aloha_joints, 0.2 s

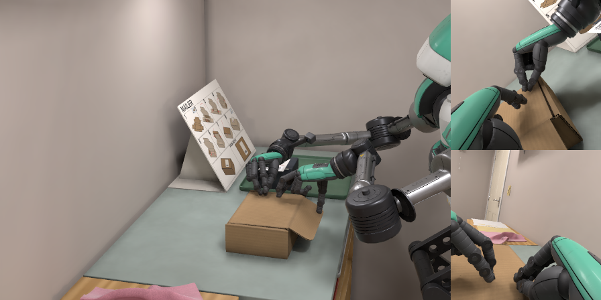R joints 51 48 -45 95 119 -38 -35, 566 -68 93, 0 70 -71, 65 54 54, 0, tips 15 42 124, 24 48 125, 6 50 125, -10 41 62, -21 39 57. L joints 80 30 -87 128 14 -90 84, 467 -28 82, 33 -5 -94, -93 16 -33, 96, tips 15 8 124, 24 -103 125, 7 -104 125, -10 -41 66, -22 -39 59. Torso joints 177. Base. Camera 455 1573 736, 12 -94 -31, -99 -13 -1
[1.402, 0.526, -1.517, 2.236, 0.245, -1.577, 1.462, 1.00, 0.015, 0.008, 0.124, 0.024, -0.103, 0.125, 0.007, -0.104, 0.125, -0.010, -0.041, 0.066, -0.022, -0.039, 0.059, 0.887, 0.832, -0.781, 1.653, 2.074, -0.670, -0.615, 0.00, 0.015, 0.042, 0.124, 0.024, 0.048, 0.125, 0.006, 0.050, 0.125, -0.010, 0.041, 0.062, -0.021, 0.039, 0.057, 0.177, 0.000, 0.000, 0.000]

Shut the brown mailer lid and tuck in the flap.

[1.379, 0.542, -1.639, 2.263, 0.010, -1.566, 1.557, 1.00, 0.015, 0.010, 0.124, 0.024, -0.103, 0.125, 0.007, -0.104, 0.125, -0.010, -0.041, 0.066, -0.022, -0.039, 0.059, 0.887, 0.827, -0.786, 1.643, 2.072, -0.674, -0.618, 0.00, 0.015, 0.048, 0.122, 0.023, 0.045, 0.124, 0.006, 0.046, 0.124, -0.010, 0.041, 0.062, -0.021, 0.039, 0.057, 0.177, 0.000, 0.000, 0.000]
